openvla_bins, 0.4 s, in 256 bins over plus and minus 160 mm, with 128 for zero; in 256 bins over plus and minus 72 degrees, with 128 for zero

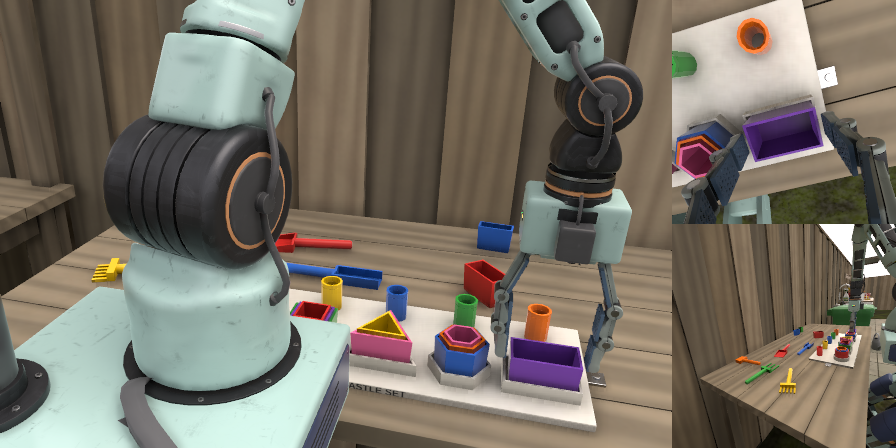R 236 136 657, -2 92 40, 97 12 -23, 85. Base. Camera 1202, 1 -92 -39

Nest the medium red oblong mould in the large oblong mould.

127 94 139 127 139 133 156 128 128 128
